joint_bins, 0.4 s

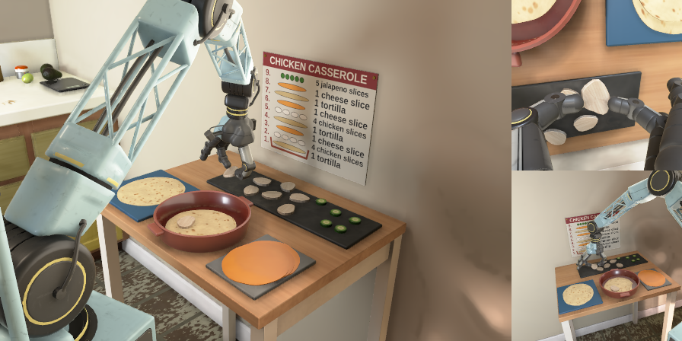R joints 6 43 22 86 -11 49 -50, 826 143 931, 6 13 -99, 39 91 14, 33, tips 0 -31 157, 30 109 169, 0 26 160, -30 109 169. Torso joints 458. Base. Camera -273 -534 1496, 80 44 -40, 49 -87 2

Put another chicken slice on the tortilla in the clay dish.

132 86 118 202 151 74 184 31 128 128 128 128 128 128 128 128 128 128 128 128 128 128 128 128
